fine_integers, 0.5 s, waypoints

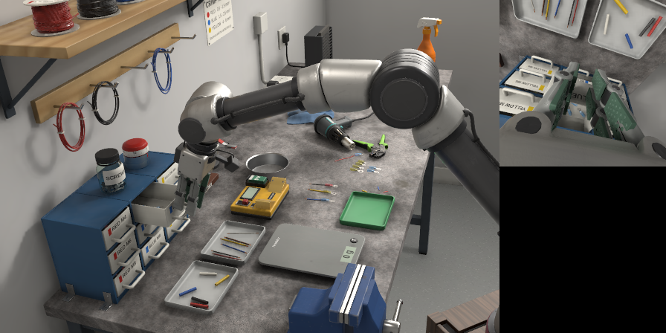R 770 -590 1080, 23 -23 -94, 70 71 0, 22. Camera 1026 499 1737, -31 -83 -47, -92 39 -8
77028,-58980,107973,10740,26138,-1868,2240

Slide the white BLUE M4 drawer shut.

82129,-64099,107953,10717,26105,-1885,2238
